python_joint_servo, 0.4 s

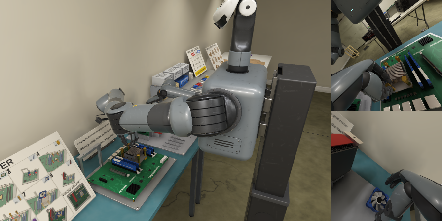R joints 7 43 -3 94 37 -61 11, 585 -443 53, 0 1 -100, 100 -5 0, 76, tips 17 0 123, 28 93 125, 6 93 125, -13 41 67. L joints 74 11 -70 54 108 -98 -113, 517 -48 78, 0 0 -100, 98 20 0, 5, tips 17 -35 123, 24 -57 124, 6 -56 125, -13 -42 57. Torso joints 711. Base. Camera -33 741 702, 37 -83 -43, -91 -41 0
right.servo_j([0.117, 0.743, -0.050, 1.649, 0.641, -1.073, 0.198])
right.gripper.move(0.076)
right.move_thumb(0.017, 0.000, 0.123)
right.move_index(0.028, 0.093, 0.125)
right.move_middle(0.006, 0.093, 0.125)
right.move_ring(-0.013, 0.041, 0.067)
left.servo_j([1.292, 0.201, -1.228, 0.939, 1.889, -1.706, -1.979])
left.gripper.move(0.005)
left.move_thumb(0.017, -0.035, 0.123)
left.move_index(0.024, -0.057, 0.124)
left.move_middle(0.006, -0.056, 0.125)
left.move_ring(-0.013, -0.042, 0.057)
torso.move(0.711)
base.move(0.000, 0.000, 0.000)

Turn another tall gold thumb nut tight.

right.servo_j([0.117, 0.743, -0.050, 1.651, 0.640, -1.073, 0.199])
right.move_thumb(0.016, 0.000, 0.124)
left.servo_j([1.296, 0.194, -1.231, 0.931, 1.885, -1.718, -1.985])
left.gripper.move(0.000)
left.move_thumb(0.017, -0.046, 0.120)
left.move_index(0.024, -0.052, 0.122)
left.move_middle(0.006, -0.049, 0.122)
left.move_ring(-0.013, -0.043, 0.057)
